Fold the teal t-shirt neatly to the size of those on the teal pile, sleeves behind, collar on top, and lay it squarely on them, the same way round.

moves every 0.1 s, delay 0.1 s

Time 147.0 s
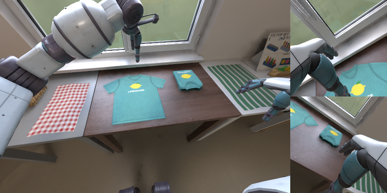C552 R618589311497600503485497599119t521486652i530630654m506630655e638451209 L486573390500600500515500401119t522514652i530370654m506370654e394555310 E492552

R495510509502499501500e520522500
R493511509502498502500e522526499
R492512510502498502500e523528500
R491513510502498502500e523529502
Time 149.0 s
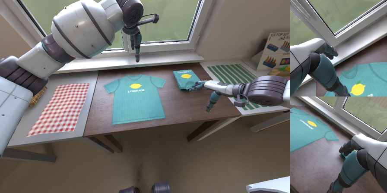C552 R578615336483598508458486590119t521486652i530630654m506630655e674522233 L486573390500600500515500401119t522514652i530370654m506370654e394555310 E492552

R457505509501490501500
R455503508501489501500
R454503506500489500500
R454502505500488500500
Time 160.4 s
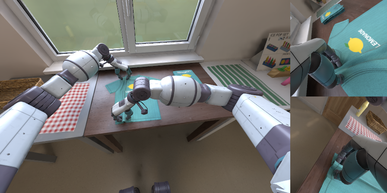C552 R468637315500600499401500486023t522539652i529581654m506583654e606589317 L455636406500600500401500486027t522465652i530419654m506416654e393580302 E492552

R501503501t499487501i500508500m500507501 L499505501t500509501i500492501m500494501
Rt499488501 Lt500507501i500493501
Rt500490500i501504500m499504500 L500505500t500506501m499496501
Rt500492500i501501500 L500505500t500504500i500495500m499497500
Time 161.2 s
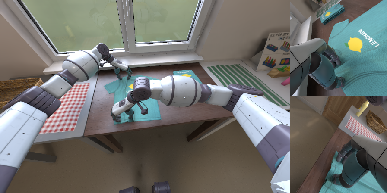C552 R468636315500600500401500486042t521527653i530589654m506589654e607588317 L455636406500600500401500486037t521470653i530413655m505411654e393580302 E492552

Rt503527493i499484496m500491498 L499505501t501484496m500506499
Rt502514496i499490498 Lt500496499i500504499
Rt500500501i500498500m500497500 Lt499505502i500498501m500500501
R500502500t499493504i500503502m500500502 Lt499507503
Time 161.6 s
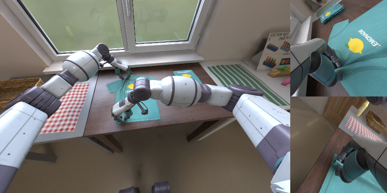C552 R468637315500600500401500486005t523552647i529574651m506580652e607589316 L455637406500600500401500486012t523453649i530423652m506419653e393580302 E492552

Rt499492504i500504502 L499504500t499506502i500496501
R500503500t499493503 Lt500505502i500497501m500500501
Rt499495502m500500501
Rt499495502 Lt500505501i500497501
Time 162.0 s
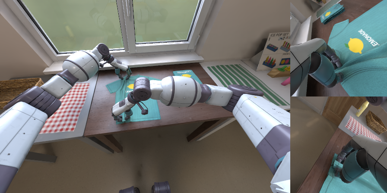C552 R468637315499600500401499487012t522546651i529577653m506579653e607589316 L455636406500600500401500486019t522459652i530421653m506418653e393581302 E492552

Rt499494502i501502501 Li500497501m500499501
R500503501t499491502i501504501m500503501 Lt500506501i500496501m500498501
Rt499488502i500506501m500505501 Lt500507501i500495501m500497501
Rt499488502i500506501m500506501 Lt499507501
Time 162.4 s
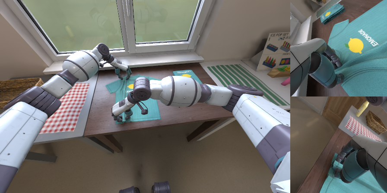C552 R468637315500600500401500487017t522543652i530579654m506580654e607589317 L455636406500600500401500486023t522462652i530420653m506418654e393580302 E492552

Rt500488501i500505501m500505501 Lt499507501i500496501m500497501
Rt500489501i500504501m500504501 L499505500t500506501i500496501m500497501
Rt500490501m500503501 Lt500506501i501496501
R501503501t500492501i500503500 Lt500505501i501496501m500497501
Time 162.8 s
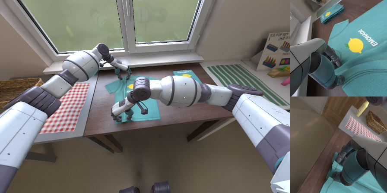C552 R468637315500600500401500487031t521533653i530584655m506584654e607589317 L455636406500600500401500486031t521468653i529417654m506416654e393580302 E492552

Rt500499501i500499500m500501501 Lt500501501i500498501m500499501
Rt501508499i500495499m500498499 L499505500t501492499i500503500m500502500
Rt502517496i500489497m500495498 Lt501483497i500509498m500505499
Rt503525493i500485495m500492497 L500505500t502478494i500513496m500508497
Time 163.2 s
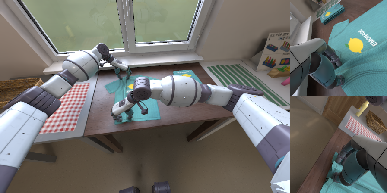C552 R468636315500600500401500487029t521533653i530582654m506584654e607589317 L455636406500600500401500486029t522466653i530417654m506416654e393580302 E492552

Rt503524493i500486496m500492498 Lt502478493i499515496m500509498
Ri500490497m500494499 L499503500t501487496i499509498
R500501500m500496500 Lt500495499i500505499m500502500
R500502500t500506499i500493499 L499503500t500499500i500503499m500501500
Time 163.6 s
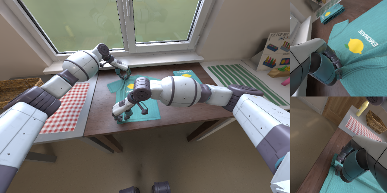C552 R468637315500600500401500486002t523552649i530572651m506575652e607589316 L455636406500600500401500486002t523449649i529427652m506425652e393581302 E492552

Rt499501500i500496500m500500501 L499504500t500502501i500501500m500500501
R500503500t499498501i500498500 Lt499504502i500500501
Rt499497502i500499501m500501502 Lt499505502i500498501m500499501
Rt499495502i500501501 L499505501t499505502i500498501m500499501
Rm500502502
Rt499494502i500504501m500503501 L499505500t499506501i500497501m500498501
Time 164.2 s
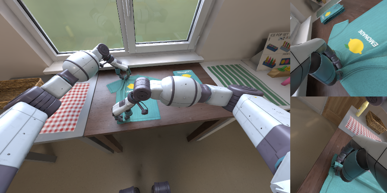C552 R468637315499600500401499487004t522548651i530571653m506574653e607589316 L455636406500600500401500486007t522453651i529427653m506425653e393581302 E492552

R500503500t499492503i500505502m500502502 Lt499506502i500498502m500499502
Rt499491503i500505502 Lt500501501i500498501m500499501
Rt499491503i500504502 Lt500494499i500501500m500501500
Rt500492502i500503501 L499505501t501490497i500504498m500503499
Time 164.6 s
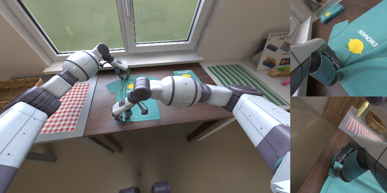C552 R468637315500600500401500487011t521544653i530575655m506575654e607589317 L455636406500600500401500486009t522455652i529427654m506425654e393581302 E492552

Rt500498501i500499500 Lt502485495i500508497m500505498
R501504501t501506499i500495499m500498500 Lt502486495i500509497
Rt501510497i500492497m500496498 Lt501486495
R500503501t501512496i500492497 Lm500503499
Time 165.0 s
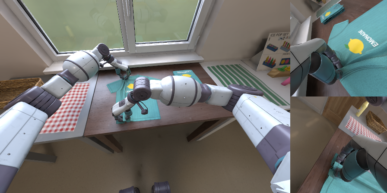C552 R468636315500600500401500487008t521545653i530572654m506574654e607589317 L455636406500600500401500486001t522449651i529429653m506428653e393581302 E492552

Rt502515495i500491497m500495498 Lt502481492i500512495m500505498
Rt503520493i499487496m500494498 Lt502480492i500514495m500506498
Rt503522492i499486495m500493498 L499505500
R500503500t503522491i499485494 Lt502480491
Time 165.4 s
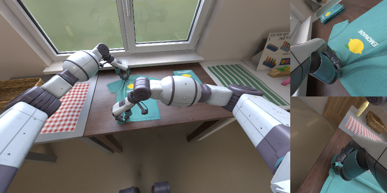C552 R468637315500600500401500486000t522550651i530570654m506569652e607589316 L455636406500600500401500486000t522449651i530428653m506429653e393581302 E492552

Rt503523490i500483493m501494498 L499504500t502479491i499515495m501506498
hold
Rt503523490 L499505500
Lt503478491i500516494m500506498
Rt503523490
hold
L499504500m500507497
Lt502477491
Rm500494497
Lt502477490
Li499517493
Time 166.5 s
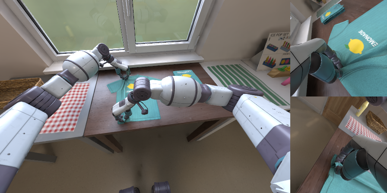C552 R468637315500600500401500487000t521551651i531569654m506568653e607589316 L455636406500600500401500486000t522448651i530428654m506431653e393581302 E492552

R500501501 L499502500
R499497500 L498498500
R499491500 L498493500
R498486500 L498488500
R498484500 L499484500
R498483499 L499483500
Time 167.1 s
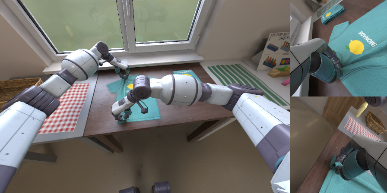C552 R468634315500600499401500487000t521551651i531569654m506568652e607587317 L455634406499600500401499486000t522448651i530428654m506431653e393579302 E492552

R499482499 L499482500
R498481500 L498481500
R498480500 L498481500
R498480499 L498481500
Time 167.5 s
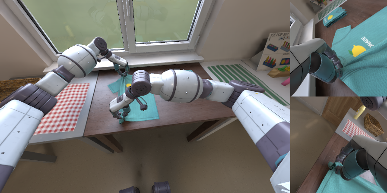C552 R467626315500600500401500487000t521551651i531569654m506568653e605585319 L454626406499600500401499486000t522448651i530428654m506431653e391577302 E492552

R498481499 L499481500
R498481499 L499481500e496489502
R498482500 L499482500500501500500
R499484500500500499500e497488507 L498484500
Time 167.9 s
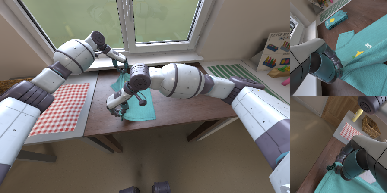C552 R466618314500600500401500487000t521551651i531569654m506568653e604581321 L454618406499600500401499486000t522448651i530428654m506431653e390573303 E492552

R499486500 L499486500
R499487500 L499488501
R499491499 L499491500
hold
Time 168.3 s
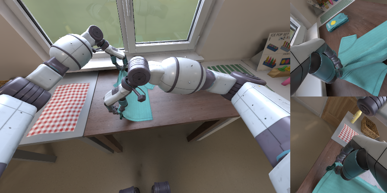C552 R466612314500600500401500487000t521551651i531569654m506568653e603577324 L453612406499600500401499487000t522448651i530428654m506431653e389570303 E492552

hold
hold
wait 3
R498495500 L498495500
R496489499 L496489500
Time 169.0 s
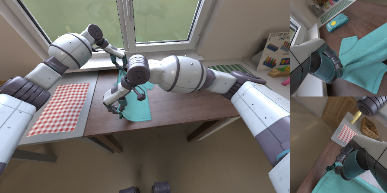C552 R466611314501600500401500487000t521551651i531569654m506568653e602577324 L453611406499600500401499487000t522448651i530428654m506431653e389570303 E492552

R494485499 L495484500
R494484499 L494484499
R493482499 L494482499
R493480499 L493480499
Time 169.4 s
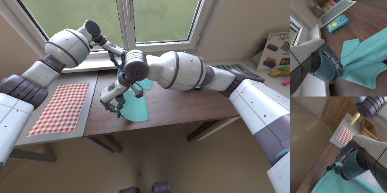C552 R464605314500600500401500486000t521551651i531569654m506568653e600575326 L451606406500600500401500487000t522448651i530428654m506431653e388568303 E492552

R493479499 L493478499e494488499
R492478498 L492478499e494487499
R491476498 L491477499e495488499
R491476499 L490475499e496488500
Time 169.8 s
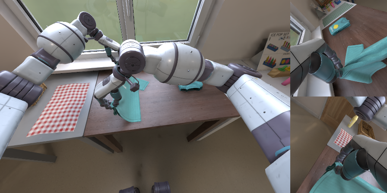C552 R461597313500600499401500487000t521551651i531569654m506568653e595570329 L448597405500600500401500487000t522448651i530428654m506431653e386563303 E492552

R491476499 L491475499e496487500
R491474498 L491474499
R491473499501500500500 L491473499
R491473498 L490474499500499499500
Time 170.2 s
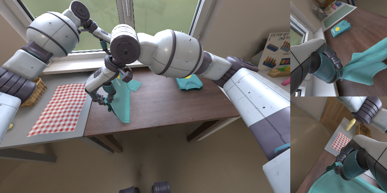C552 R457587313501600499401500487000t521551651i531569654m506568653e590565333 L444587405500600500401500487000t522448651i530428654m506431653e384558303 E492552

R490474498 L490473499
R490474499e487481508 L490473498500500500500
R490474499 L491474498
R491474499500500501500 L491474499
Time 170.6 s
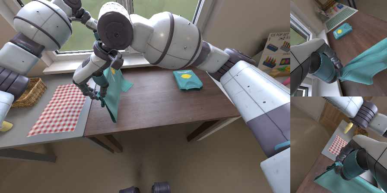C552 R453576312501600500401501486000t521551651i531569654m506568653e584558336 L440576404500600500401500486000t522448651i530428654m506431653e383553304 E492552

R491474498 L491474500e498483500
R491475498 L491475499
R491476499 L491475499
R492478499 L492478499
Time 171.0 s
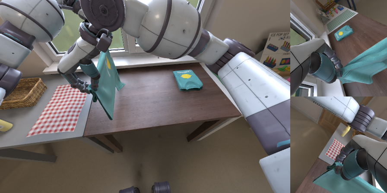C552 R449565312500600500401500486000t521551651i531569654m506568653e579551338 L436565404500600500401500487000t522448651i530428654m506431653e382547304 E492552

R492479499 L493478499
R493479499 L493480499
R493481498 L493481499
R494482499 L494482499
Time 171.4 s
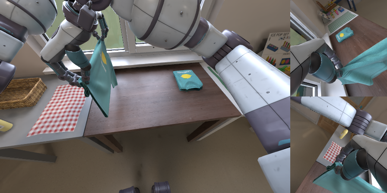C552 R446556311500600500401500486000t521551651i531569654m506568653e574546340 L433556403500600500401500487000t522448651i530428654m506431653e382543304 E492552

R495485499 L495484499
R496487499 L495488499
R497492499 L497493500
hold
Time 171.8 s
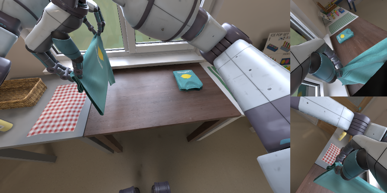C552 R444550311500600500401500486000t521551651i531569654m506568653e570542340 L431550403500600500401500487000t522448651i530428654m506431653e382539305 E492552

hold
hold
hold
L500499500
hold
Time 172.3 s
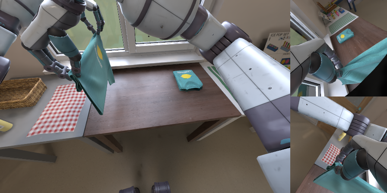C552 R443549311500600500401500486000t521551651i531569654m506568653e570541340 L431549403500600500401500487000t522448651i530428654m506431653e382539305 E492552

hold
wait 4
R501504498 L502504498
R503509497 L503509496
R504512496 L504512495e493508494
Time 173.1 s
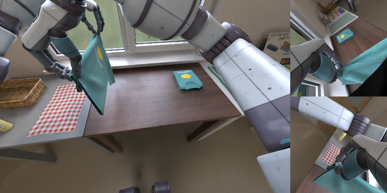C552 R444550310500600500401500486000t521551651i531569654m506568653e570541341 L431550402500600500401500487000t522448651i530428654m506431653e382539305 E492552

R505512496 L504511495e493507494
R505512495 L506511495e494507494
R506512494 L506512495
R507512495e509503498 L508511496
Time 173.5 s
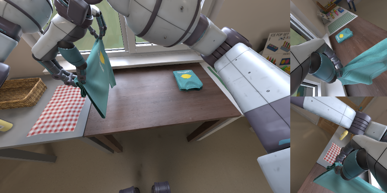C552 R446555309500600500401500486000t521551651i531569654m506568653e572545340 L433555400500600500401500487000t522448651i530428654m506431653e380542303 E492552

R509511496e512504498 L509511496500499500500
R512510496 L512510496
R514510497 L514510497500500501500
R516510498500500501500 L517509499
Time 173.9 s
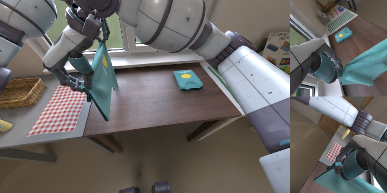C552 R450559307500600500401500486000t521551651i531569654m506568653e577547339 L437559398500600500401500486000t522448651i530428654m506431653e379546302 E492552

R518510499499500502500 L519510500500500501500
R520510500 L519511500500500502500
R520511500499500501500 L519511500
R518513500500500501500 L518512500500500502500
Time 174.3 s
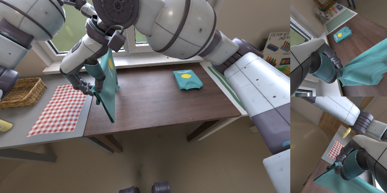C552 R457563307497600500401497487000t521551651i531569654m506568653e585552336 L445563398497600500401497486000t522448651i530428654m506431653e381548303 E492552

R517514500500500502500 L518514500
R517514501 L518514501499500502500
R518514501499500502500 L518515502499500502500e508501505
R519515501499500502500 L518514502500500502500
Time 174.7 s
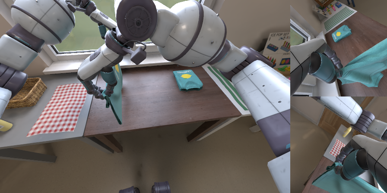C552 R464569307495600500401495486000t521551651i531569654m506568653e595557333 L452569398495600499401494486000t522448651i530428654m506431653e384550305 E492552

R519515502500500502500 L518515502500500502500
R518516502500500502500 L518516502500500502500
R518516502500500502500 L518516503500500502500
R519517502499500502500 L519516502500500502500
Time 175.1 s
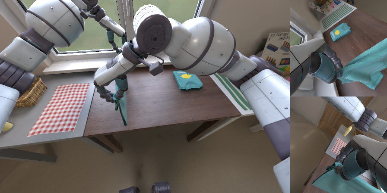C552 R472576308492600499401492486000t521551651i531569654m506568653e606563327 L459576399491600499401491486000t522448651i530428654m506431653e387552307 E492552

R519517502499500502500e528509482 L519517502500500503500
R519517502500500503500 L519517502
R519517502500500503500 L519517502500500502500
R519518502 L519517502500500502500
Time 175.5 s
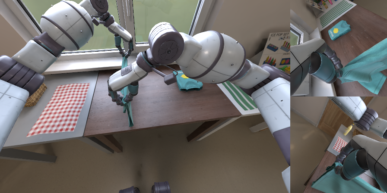C552 R479583309488599499402488487000t521551651i531569654m506568653e617567319 L467583400488599499402488486000t522448651i530428654m506431653e392554309 E492552

R519518502499500502500 L519517503500500503500
R518518502500500502500 L519518503
R518518503500500502500 L518518502500500502500e513503507
R518518503500500502500 L518519502500500503500e513502506
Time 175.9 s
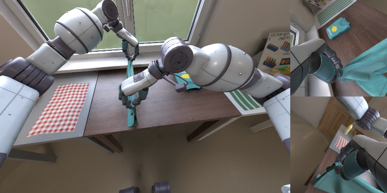C552 R487590309485599498402485487000t521551651i531569654m506568653e628571310 L475590401485599498402485486000t522448651i530428654m506431653e397557312 E492552

R519518503499500503500 L518518503500500503500e514503506
R519518502 L519519503500500502500e515505506
R518518502500500503500 L519518502500500502500
R518518503 L518518502500500502500
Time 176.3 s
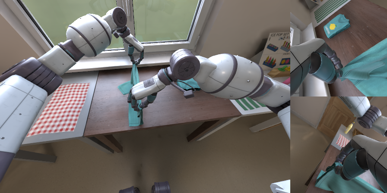C552 R494598311481598497403481487000t521551651i531569654m506568653e637573301 L482598402481598498403481486000t522448651i530428654m506431653e403558314 E492552

R518519503500500502500 L517518502500500502500
R518518503499500502500 L519518502500500502500
R518518502499500502500 L518517503500500503500
R518517502500500503500 L518517503
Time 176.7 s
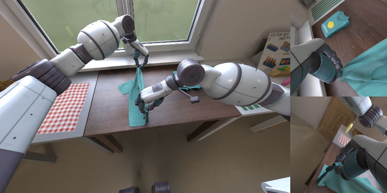C552 R502605312478598497403478487000t521551651i531569654m506568653e645574291 L489605403478598497403478486000t522448651i530428654m506431653e410561316 E492552

R518517502 L518517503500500502500
R517517502500500502500 L517518502500500502500
R516517502499500502500 L517517502500500503500
R517517503499501502500 L517517502
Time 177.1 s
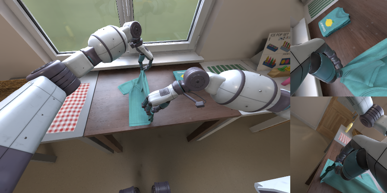C552 R509612313475597497404475487000t521551651i531569654m506568653e652573283 L496612405475597497404475486000t522448651i530428654m506431653e417563318 E492552

R517516503500501502500 L517516502500500502500
R517516502500500502500 L516516502500500502500e518502505
R516515502500500502500 L516515502500500502500e517499505
R516515502500500502500e509492487 L516514502500501502500e518500504
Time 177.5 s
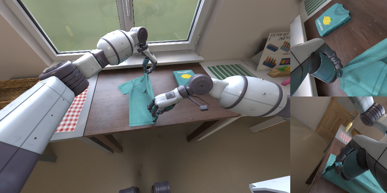C552 R516619314472596496405472487000t521551651i531569654m506568653e657571275 L503619405472596496405471486000t522448651i530428654m506431653e424565320 E492552

R516513502 L516513502500500502500
R516512502500500501500 L516513502
R515512502499500501500 L516512502501500501500
R515512503499500501500 L515511502
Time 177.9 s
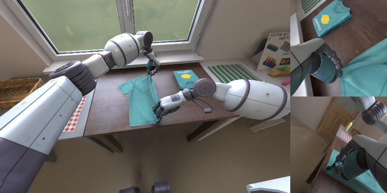C552 R522625314470595496406469487000t521551651i531569654m506568653e660568270 L509625406470595496406469486000t522448651i530428654m506431653e432565321 E492552

R515511502500500501500 L515510502500500501500
R515510502500500501500 L515510502500500501500
R514509502500500501500 L515509502500500502500
R513509502500500501500 L514509502
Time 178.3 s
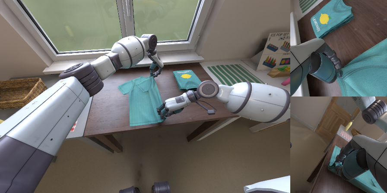C552 R528629315468595496406468487000t521551651i531569654m506568653e663567265 L516629407468595496406468487000t522448651i530428654m506431653e439566322 E492552

R513508501 L513508502
R513507502500500501500 L512508502e514498502
R512507502 L511507502500500501500e514494502
R511506501 L511506501e513493502
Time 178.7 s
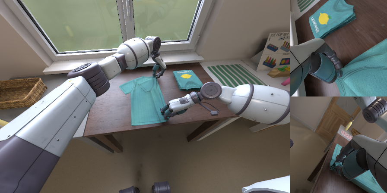C552 R534632316467594496407466487000t521551651i531569654m506568653e664565262 L521632408467594495407467487000t522448651i530428654m506431653e446567322 E492552

R509505501 L510505501e511494502
R506504501 L506503501
hold
hold
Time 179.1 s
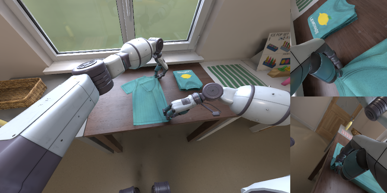C552 R537634316466594496407466487000t521551651i531569654m506568653e665564261 L524634408466594495407466487000t522448651i530428654m506431653e451564323 E492552

hold
hold
hold
R501498499500500501500t503520492i498486494m500495498 L501499500500501500500t502480491i499516494
R502497499t502509497i498493498m500499500 L502499499t501491496i500509497m500502499e501495502
